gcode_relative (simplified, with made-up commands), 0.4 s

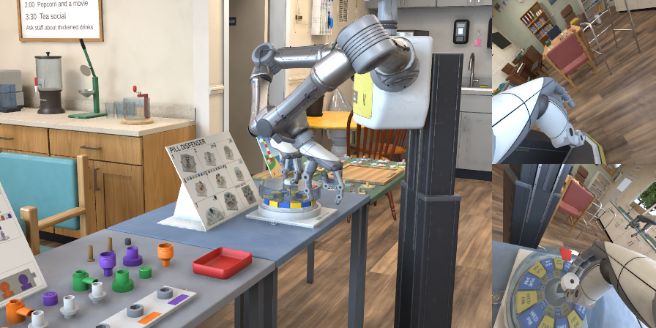R 327 -148 133, 1 0 -100, -45 89 0, 32, tips 15 26 134, 25 74 136, 7 74 135, -11 47 60. L 326 399 203, -1 0 -100, 87 -50 -1, 35, tips 13 -15 134, 16 -86 135, 7 -47 80, -11 -43 71. Base. Camera 659 1918 600, -8 -98 -20, -100 8 0

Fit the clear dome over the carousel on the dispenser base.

T1 G91 G1 X0.2 Y-0.1 Z-9.9 A0.0 B0.0 C0.0 S16.7
